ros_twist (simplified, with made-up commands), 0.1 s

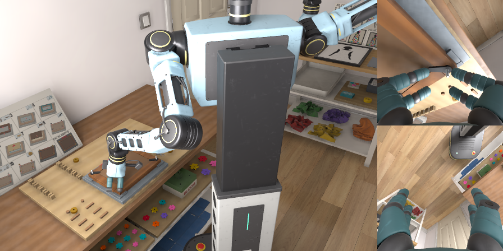R 340 -370 425, 0 0 -100, 0 100 0, 112, tips 19 -66 131, 19 66 131, -19 66 131, -19 -66 131. L 37 457 55, -1 24 -97, -100 -2 0, 33, tips 19 25 110, 19 -24 110, -19 -23 109, -19 23 109. Base. Camera -881 272 904, 83 -10 -55, -14 -99 -4

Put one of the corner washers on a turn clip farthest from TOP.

right_twist: {linear: {x: 0.000, y: 0.000, z: 0.000}, angular: {x: 0.00, y: 0.00, z: 0.00}}
right_gripper: {position: 0.112}
right_thumb: {thumb_x: 0.000, thumb_y: 0.000, thumb_z: 0.000}
right_index: {index_x: 0.000, index_y: 0.000, index_z: 0.000}
right_middle: {middle_x: 0.000, middle_y: 0.000, middle_z: 0.000}
right_ring: {ring_x: 0.000, ring_y: 0.000, ring_z: 0.000}
left_twist: {linear: {x: 0.001, y: -0.001, z: 0.043}, angular: {x: 0.01, y: 0.00, z: -0.09}}
left_gripper: {position: 0.026}
left_thumb: {thumb_x: 0.000, thumb_y: 0.000, thumb_z: 0.000}
left_index: {index_x: 0.000, index_y: 0.015, index_z: -0.001}
left_middle: {middle_x: 0.000, middle_y: 0.000, middle_z: 0.000}
left_ring: {ring_x: 0.000, ring_y: 0.000, ring_z: 0.000}
cmd_vel: {linear: {x: 0.000, y: 0.000}, angular: {z: 0.00}}
